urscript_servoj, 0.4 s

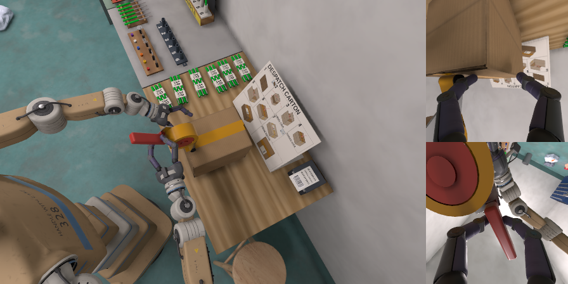R joints 54 64 -73 121 5 5 -42, 445 -128 373, 52 85 1, -80 49 -35, 17, tips 0 -18 145, 0 16 146. L joints 77 -13 -95 23 -23 17 -15, 610 -115 210, 43 -73 -54, 85 52 -2, 70, tips 0 43 146, 0 -43 146. Torso joints 536. Base. Camera 302 -417 1133, 31 17 -94, 58 -81 4
servoj([0.9339, 1.1254, -1.2674, 2.1181, 0.0864, 0.0927, -0.7369]) # right
rq_move(220) # right
set_thumb([0.000, -0.018, 0.145]) # right
set_index([0.000, 0.016, 0.146]) # right
servoj([1.3503, -0.2249, -1.6516, 0.4094, -0.3994, 0.2974, -0.2596]) # left
rq_move(113) # left
set_thumb([0.000, 0.043, 0.146]) # left
set_index([0.000, -0.043, 0.146]) # left
set_torso([0.536])
set_base([0.000, 0.000, 0.0000])

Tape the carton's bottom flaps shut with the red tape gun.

servoj([0.8923, 1.1137, -1.2846, 2.1611, 0.1343, 0.0737, -0.8953]) # right
rq_move(252) # right
set_thumb([0.000, 0.015, 0.127]) # right
set_index([0.000, -0.029, 0.116]) # right
servoj([1.3381, -0.2620, -1.6817, 0.3331, -0.3796, 0.3405, -0.2533]) # left
rq_move(121) # left
set_index([0.000, -0.039, 0.147]) # left
set_base([0.000, 0.000, -0.0001])
